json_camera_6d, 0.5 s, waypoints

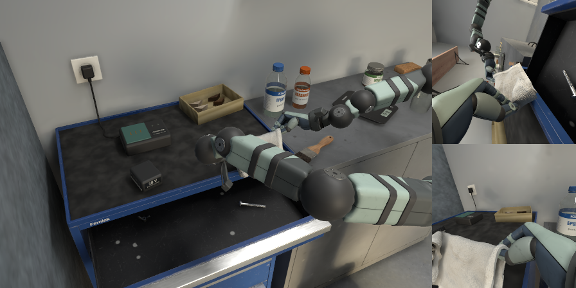R 179 -34 1052, -77 63 4, -46 -60 65, 0, tips 12 31 105, 14 42 105, 5 38 53, -8 36 47. L 60 39 956, -9 34 94, -85 46 -24, 0, tips 21 -29 104, 14 -42 105, 6 -37 53, -9 -36 47. Camera 806, 0 -79 -61
{"right": {"position": [0.179, -0.034, 1.052], "rotation": [-0.441, -0.485, -0.755, -0.456, -0.604, 0.654], "gripper": 0.000, "thumb": [0.012, 0.031, 0.105], "index": [0.014, 0.042, 0.105], "middle": [0.005, 0.038, 0.053], "ring": [-0.008, 0.036, 0.047]}, "left": {"position": [0.060, 0.039, 0.956], "rotation": [0.515, 0.820, -0.249, -0.853, 0.462, -0.244], "gripper": 0.000, "thumb": [0.021, -0.029, 0.104], "index": [0.014, -0.042, 0.105], "middle": [0.006, -0.037, 0.053], "ring": [-0.009, -0.036, 0.047]}}

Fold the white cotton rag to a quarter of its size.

{"right": {"position": [0.154, -0.045, 1.097], "rotation": [-0.492, -0.449, -0.746, -0.391, -0.652, 0.650], "gripper": 0.000, "thumb": [0.017, 0.063, 0.088], "index": [0.021, 0.010, 0.084], "middle": [0.005, 0.038, 0.053], "ring": [-0.008, 0.035, 0.048]}, "left": {"position": [0.040, 0.028, 0.990], "rotation": [0.513, 0.822, -0.247, -0.854, 0.458, -0.247], "gripper": 0.000, "thumb": [0.017, -0.058, 0.090], "index": [0.020, -0.012, 0.085], "middle": [0.006, -0.037, 0.053], "ring": [-0.009, -0.036, 0.047]}}
